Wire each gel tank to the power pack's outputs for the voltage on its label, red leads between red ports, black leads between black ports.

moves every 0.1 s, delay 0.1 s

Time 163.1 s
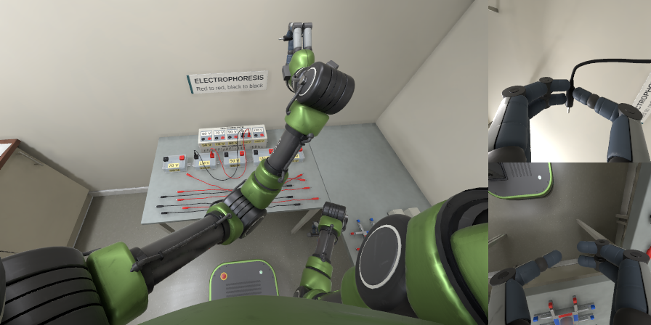C557 R587729293499599514491486599020t500481630i512518631m488518631e544654229 L532552379492473596497596527005t500513629i512492630m488489631e499620286

L498508498499500500500
L497517498
L496525498498500500500
L495527498498500500500
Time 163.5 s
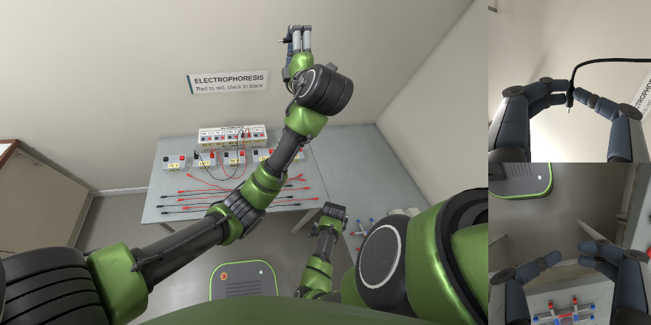C557 R587729293499599514491486599020t500481630i512518631m488518631e544654229 L532555379492473596497596526005t500513629i512492630m488489631e499621286

L494526498497500499500
L492527498497500499500
L484527497496500499500
L475529496495500500500
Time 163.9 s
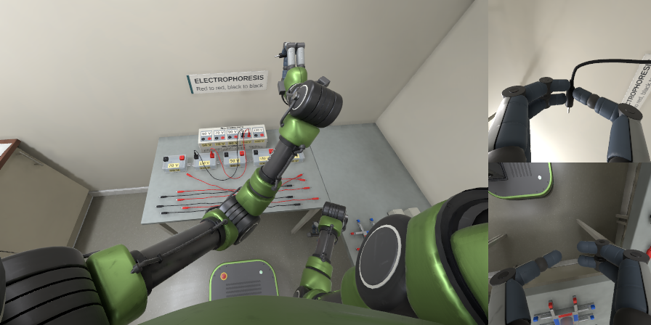C557 R587729293499599514491486599020t500481630i512518631m488518631e544654229 L530564379491476597498597524005t500513629i512492630m488489631e495626283

L464529495494500500500
L458531494494500500500
L454532494494500499500
L454533493494500499500
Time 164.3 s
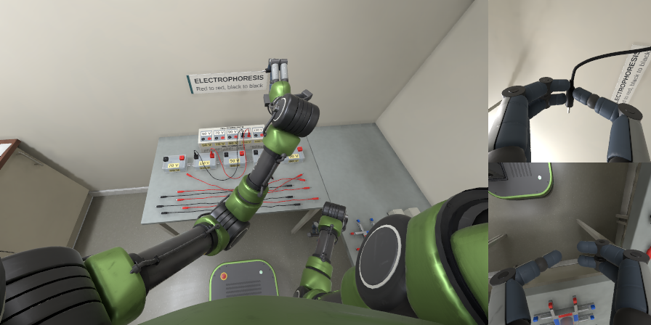C557 R587729293499599514491486599020t500481630i512518631m488518631e544654229 L520574378492482598498598518005t500513629i512492630m488489631e487634281

L454532494493500499500
L455532494493499499500t500497499i500503498m500505497
L455532494493499499500
L454533494494500499500
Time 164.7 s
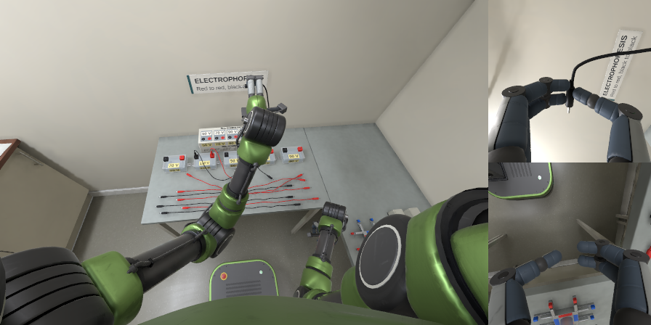C557 R588729293499599514491486599020t500481630i512518631m488518631e544654229 L505586376492490599499600510005t500513630i512492630m488490631e477641277

L454533494494500499500
L453533493494500500500
L454532493493499500500
L454532493493499499500
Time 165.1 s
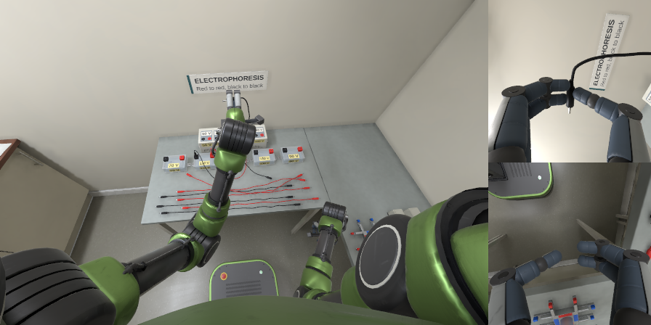C557 R588729293499599514491486599020t500481630i512518631m488518631e544654229 L490598375492497600500600503005t500513630i512492630m488490630e466647271

L455533494493500499500
L456534494493500499500
L456534494493500499500
L457535494492499499500
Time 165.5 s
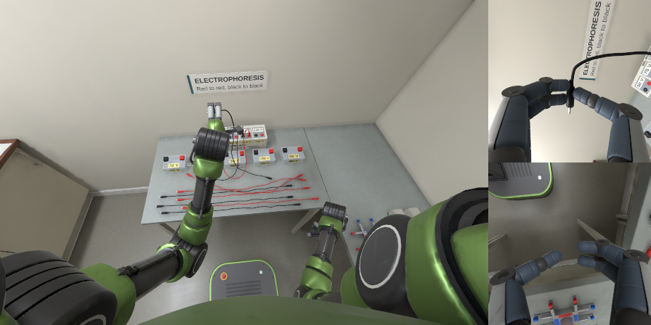C557 R588729293499599514491486599020t500481630i512518631m488518631e545654229 L475609373491506599500600494005t500513630i512492630m488490630e456651264

L457536495491499499500
L458537495491500500500
L459538495490500499500
L461539495490500499500m500503498
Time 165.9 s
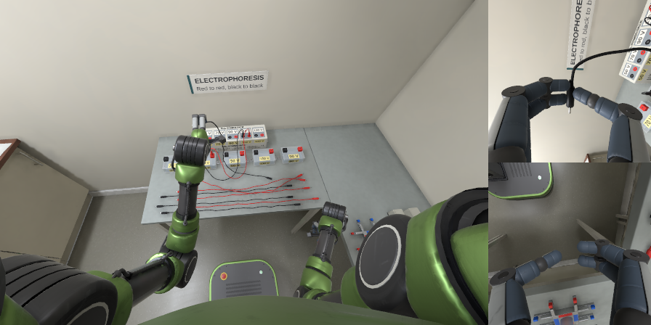C557 R588729293499599514491486599020t500481630i512518631m488518631e545654229 L461622372491516598501599484005t500513630i512492630m488490630e450654258

L462539496489500499500t500497499m500502499
L463540496489500499500i500502499
L463540496488499499500
L463541496488499499500
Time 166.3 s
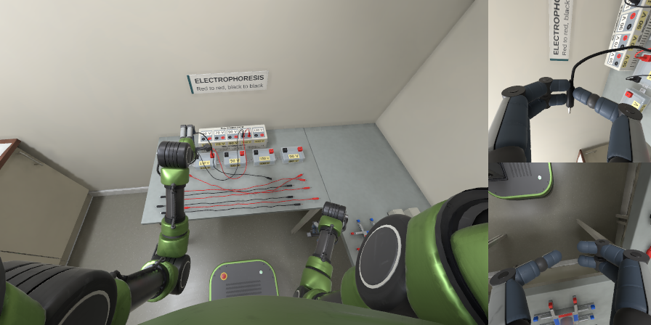C557 R588729293499599514491486599020t500481630i512518631m488518631e545654229 L448636371492528596502596473005t500513630i512492630m488490630e446655253

L463541495488499499500
L463541495488500499500
L463541496488500499500
L463540496488500499500
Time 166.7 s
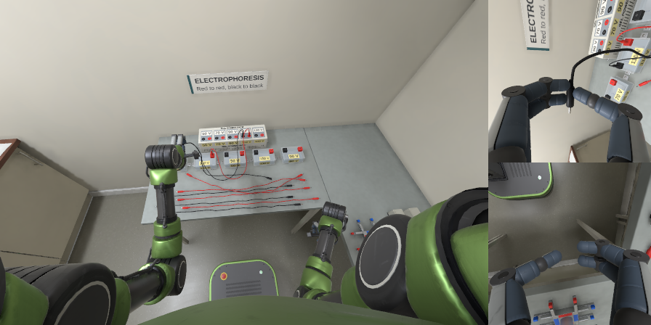C557 R588729293499599514491486599020t500481630i512518631m488518631e545654229 L435650370492541591504591459005t500513630i512492630m488490630e444655252

L463541496489500499500
L463541496489499499500
L463541496488499499500
L463540496488500499500
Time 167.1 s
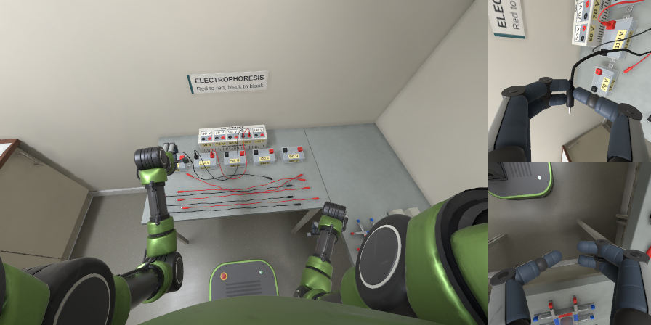C557 R588729293499599514491486599020t500481630i512518631m488518631e545654229 L423665368493553585504585448005t500513630i512492630m488490630e442655253

L463540496488500499500
L463541496488500499500
L463541497488499500500
L463541497489500500500t500496498i500503498
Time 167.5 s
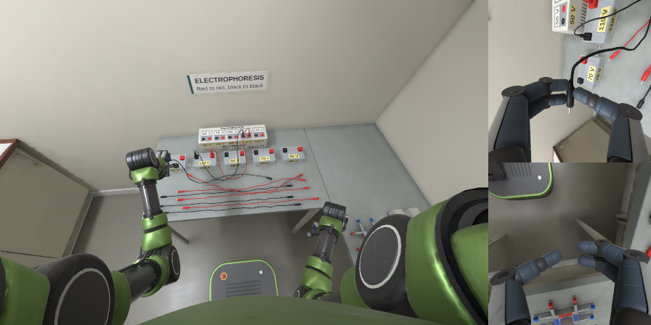C557 R588729293499599514491486599020t500481630i512518631m488518631e545654229 L410679367494564577506577436005t500513630i512492630m488490630e438654257

L463540497489500499500i500504498
L464540496489500499500t500495497
L464540496488500499500m500504498
L465540496488500500500
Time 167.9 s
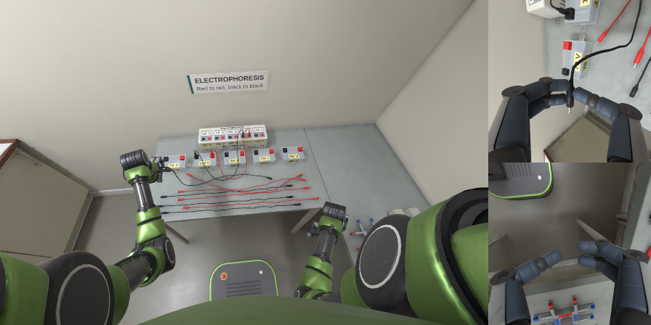C557 R588729293499599514491486599020t500481630i512518631m488518631e545654229 L397694367494574567506568427005t500513630i512492630m488490630e434652263

L469534497490500500500
L476527497492499500500
L485515497
L494506498
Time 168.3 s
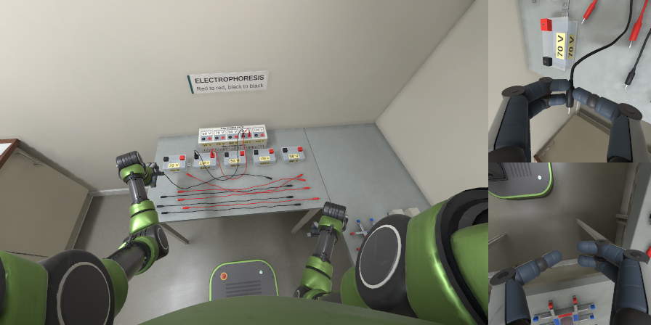C557 R588729293499599514491486599020t500481630i512518631m488518631e545654229 L387707365495581558507558419005t500513629i512492630m488490630e428648270

L499501498499500500500
L501499499
hold
hold
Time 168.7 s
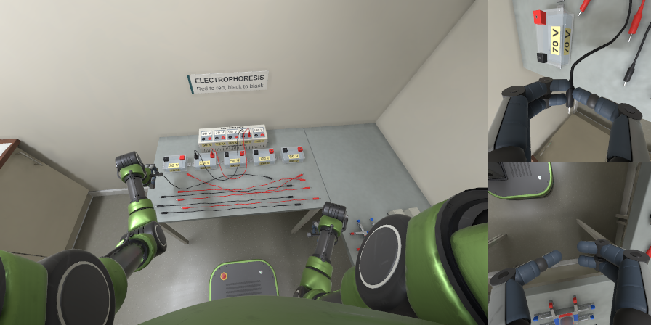C557 R588729293499599514491486599020t500481630i512518631m488518631e545654229 L385708365495583556507556418005t500513629i512492630m488490630e427648272

hold
hold
L502499500
L502499501
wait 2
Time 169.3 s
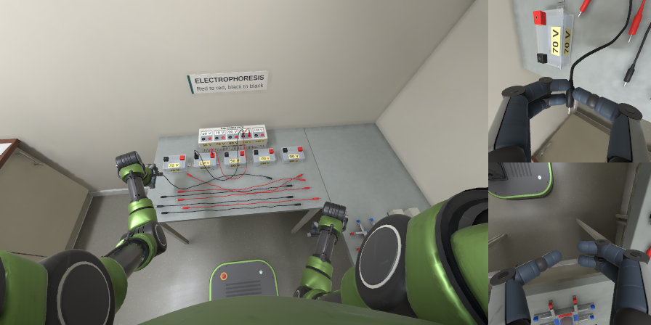C557 R588729293499599514491486599020t500481630i512518631m488518631e545654229 L385708365495583556507556418005t500513629i512492630m488490630e427647272

hold
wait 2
L501499497i500505497 B501500500
L501499496 B502500500
L501499495 B504500500
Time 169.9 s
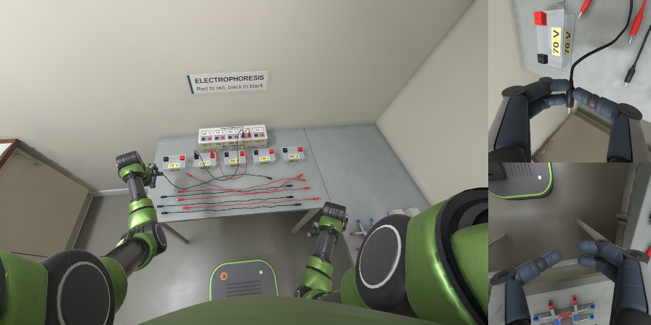C557 R588729293499599514491486599020t500481630i512518631m488518631e545654229 L385708366495583556507556418005t500513629i512492630m488490630e427647272

L500499494 B505500500
L501499493 B506500500
L501500491 B507500500
L501500489 B508500500
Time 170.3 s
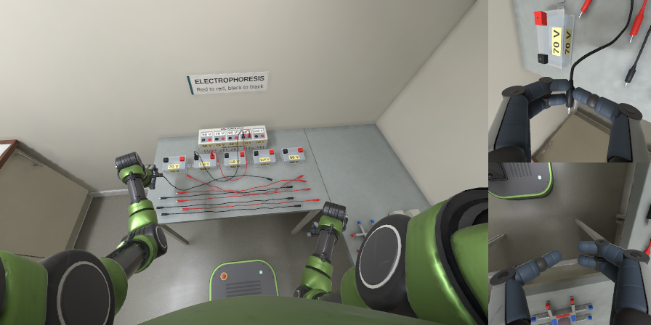C557 R588729293499599514491486599020t500481630i512518631m488518631e545654229 L385708364495583556507556418005t500513629i512492630m488490630e427648270

L501499488 B509500500
L501499487 B510500500
L502499486 B511500500
L502500485 B512500500
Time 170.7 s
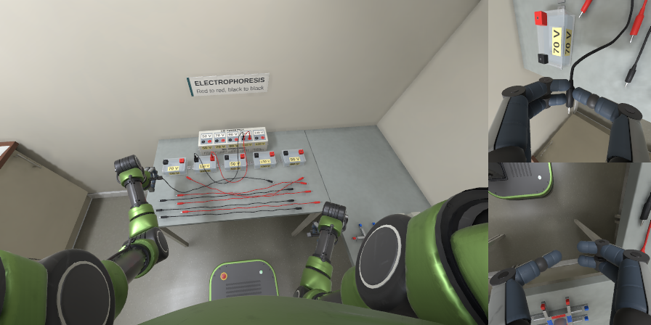C557 R588729293499599514491486599020t500481630i512518631m488518631e545654229 L386708360495583556507556418005t500513629i512492630m488490630e428649267

L502499484 B513500500
L502499482 B514500500
L502499481 B515500500
L502500481 B516500500
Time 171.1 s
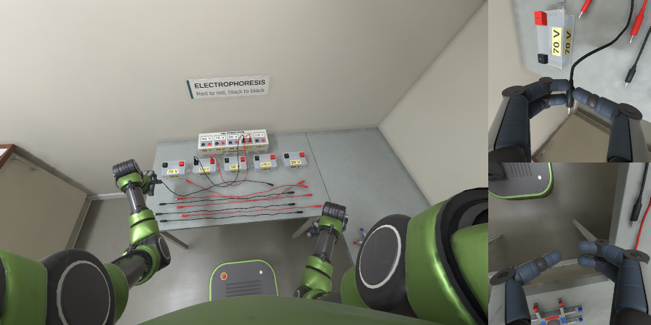C557 R588729293499599514491486599020t500481630i512518631m488518631e545654228 L386708355495583556507556418005t500513629i512492630m488490630e430651263

L502500480 B516500500
L502500480 B516500500
L502499478 B517500500
L503499478 B518500500
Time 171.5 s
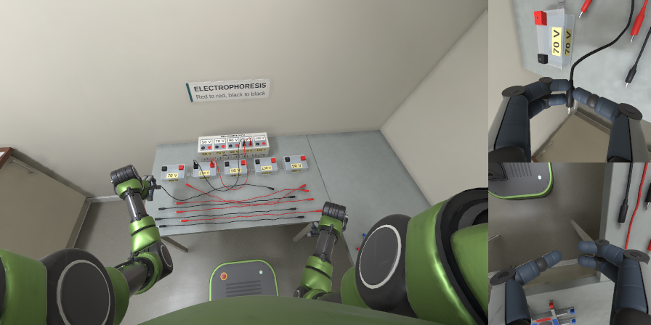C557 R588729293499599514491486599020t500481630i512518631m488518631e545654228 L387708348495583556507556418005t500513629i512492630m488490630e433653257

L503499478 B518500500
L503500478 B518500500
L502499478 B518500500
L502499477 B518500500
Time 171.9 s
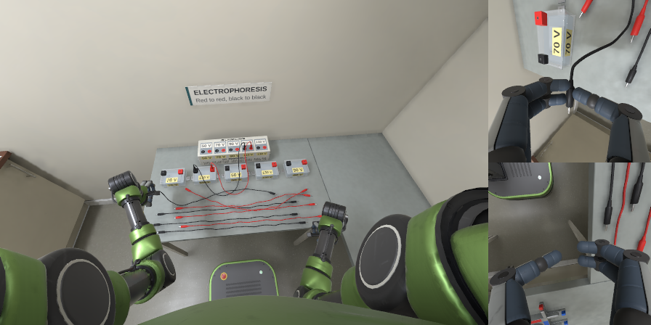C557 R588729293499599514491486599020t500481630i512518631m488518631e545654228 L388708341495583556507556418005t500513629i512492630m488490630e435655251

L502499477 B518500500
L502500477 B518500500
L502499477 B518500500
L503500478 B517500500
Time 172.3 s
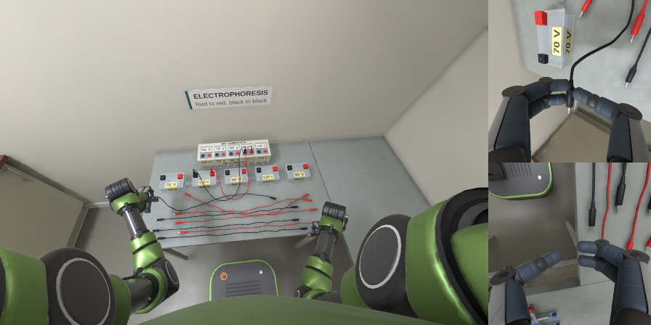C557 R588729293499599514491486599020t500481630i512518631m488518631e545654228 L388708333495583556507556418005t500513629i512492630m488490630e439656246

L503499478 B517500500
L503499479 B517500500
L502499479 B517500500
L502500481t500496499i500505496m500503499 B516500500
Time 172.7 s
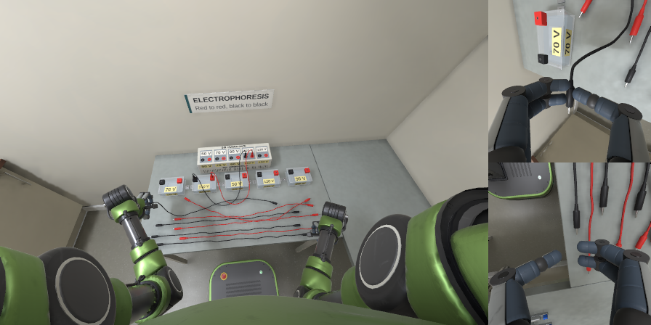C557 R588729293499599514491486599020t500481630i512518631m488518631e545654229 L389708326495583556507556418005t500513629i512492630m488490630e442656240

L502500481 B515500500
L502499482 B514500501
L502499482 B513500501
L502499483t500497499i500505497 B512500500
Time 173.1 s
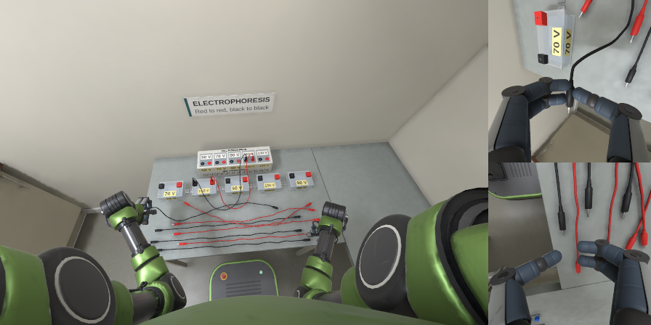C557 R588729293499599514491486599020t500481630i512518631m488518631e545654228 L389708320495583556507556418005t500513630i512492630m488489631e445656236

L501499484i500504497m500503499 B511500499
L502500486 B511500500
L501500488 B510500500
L501500489 B509500500
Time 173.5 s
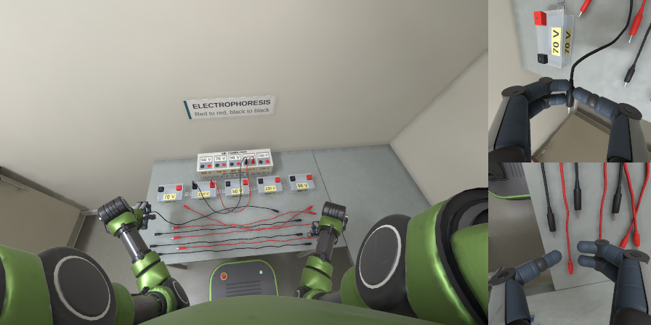C557 R588729293499599514491486599020t500481630i512518631m488518631e545654229 L390708315495583556507556418005t500513630i512492630m488490631e448656233

L501500490 B507500500
L501499490 B506500500
L501499492 B505500500
L501499494 B504500500
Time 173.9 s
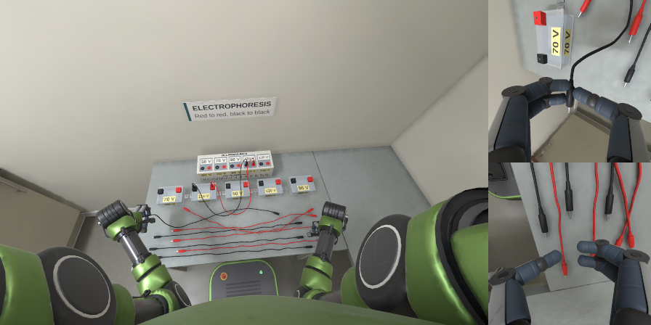C557 R588729293499599514491486599020t500481630i512518631m488518631e545654229 L390708312495583556507556418005t500513630i512492630m488490631e450656231

L501499496
hold
hold
hold
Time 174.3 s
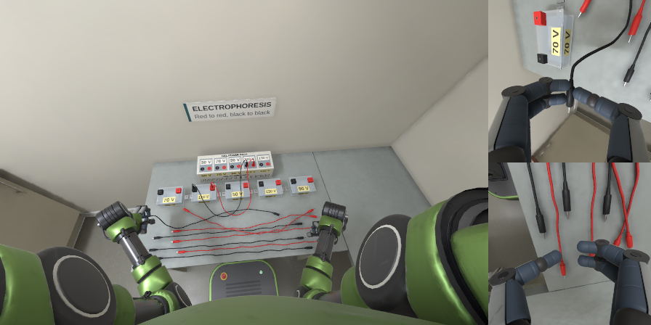C557 R588729293499599513491486599020t500481630i512518631m488518631e545654229 L390708311495583556507556418005t500513630i512492630m488490631e450656231

L500500498
hold
L500500499
hold
Lt500497498i500503498
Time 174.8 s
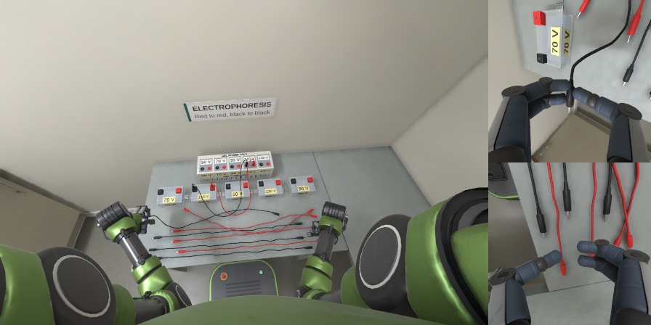C557 R588729293499599514491486599020t500481630i512518631m488518631e545654229 L390708311495583556507556418005t500513630i512492630m488490631e450656231

hold
hold
R488500507501504500500t500501499m500499499 L499505499496501500500
R475500515502508500500t500501500i500499500 L497511500492502500500
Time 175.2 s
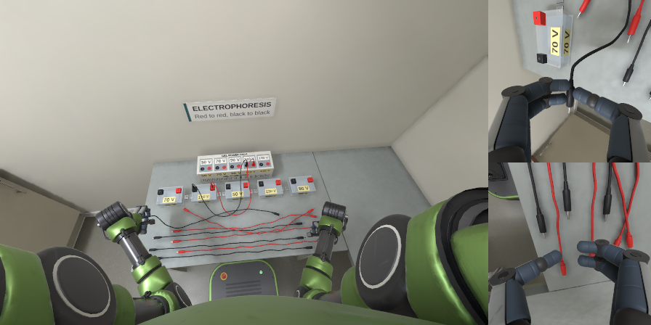C557 R588729293499599514491486599020t500481630i512518631m488518631e545654230 L390708311495583556507556418005t500513630i512492630m488490631e450656231

R462500523503512500500 L495517500488503500500
R455500527503514500500m500499500 L494519501487504500500
R451500529503516500500 L495520500486504500500
R450500530503516500500 L495520500486504500500
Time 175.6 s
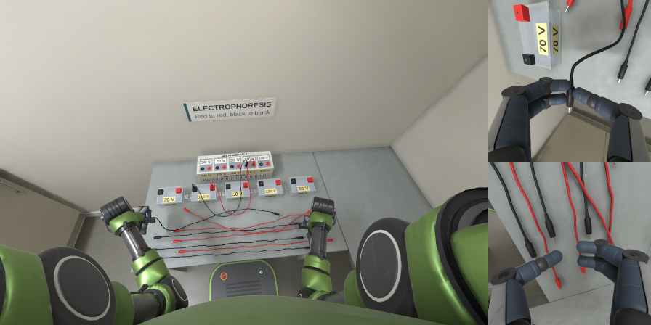C557 R575729301502599516504484599019t500482630i512517630m488517630e548654229 L389714311497589545504545411005t500513630i512492630m488490631e446656235

R450500530504517501500 L495519500486503500500
R451500530504516501500 L495519500486503499500
R452500529503515501500 L495519500486503499500
R454501529501513501500 L495520500486504500500
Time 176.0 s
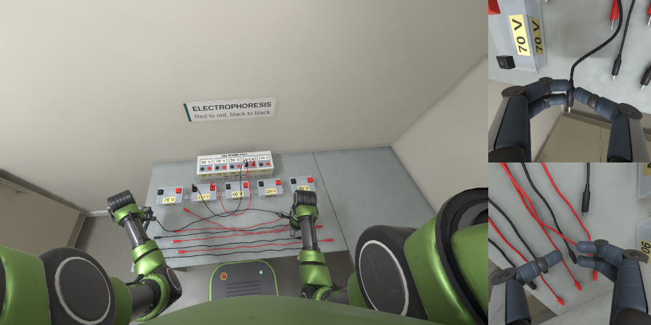C557 R559729311506598519523480595018t500482630i512517630m488517630e554655232 L387721311499596530501530404005t500513630i512492630m488490631e441656242

R460504526499510502500 L495520500486504500500
R467506524497506503500 L495521500487504500500
R473507521496503503500 L496522500488503500500
R478507518495501503500 L497523499489502500500
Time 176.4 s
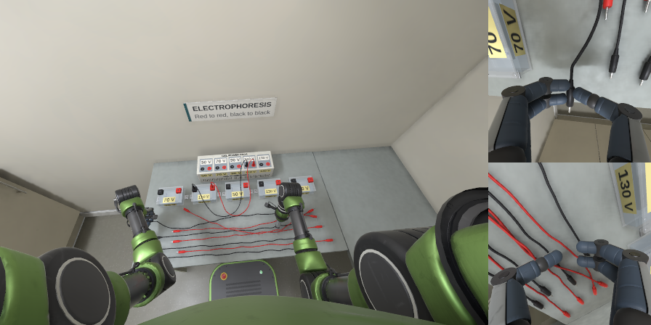C557 R546731320507598517533482592018t500482630i512517630m488517630e556656241 L385729311500599514496514401005t500513630i512492630m488490631e436655250

R486504512 L498522499491502500500
L499521500493501500500
R499500501499500501500 L500520500495501500500
L501518499496500501500t500498499i500502500
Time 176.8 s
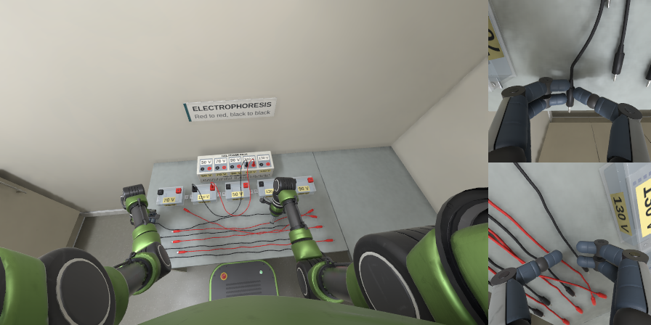C557 R541733324505599513534486593018t500482630i512517630m488517630e555656249 L384737310500600503494503400005t500513630i512492630m488490631e431653257

L500512499t500499500i500501500m500501500
Lt500501500i500499500m500499500
L500501499500500500500t500502500i500498499m500497500
Lt500504500i500496500m500496500
